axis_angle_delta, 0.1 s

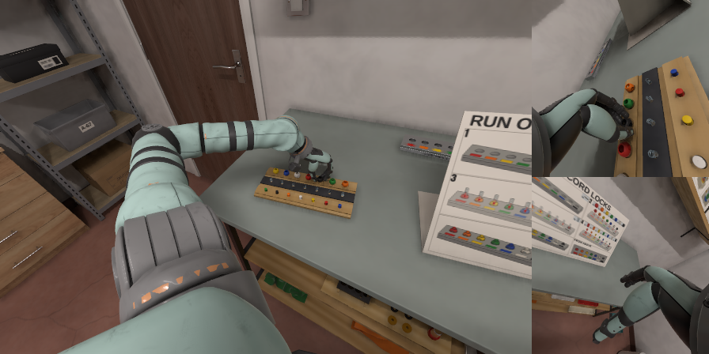R 428 -186 278, 0 0 -100, 100 0 0, 81, tips 13 -10 103, 18 89 104, 3 90 105. L 427 472 25, -1 0 -100, -97 23 1, 13, tips 13 -27 105, 20 -53 106, 5 -52 106. Base. Head 62 39. Camera 108 77 514, 26 68 -68, 88 -46 -13

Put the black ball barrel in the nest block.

right position: 0.0 0.0 0.0
left position: 0.0 0.0 0.0; gripper: 0.0; thumb: 0.0 -0.2 0.0; index: 0.0 0.2 0.0; middle: 0.0 0.4 0.0
base: 0.0 0.0 0.0
head: -0.1 0.0
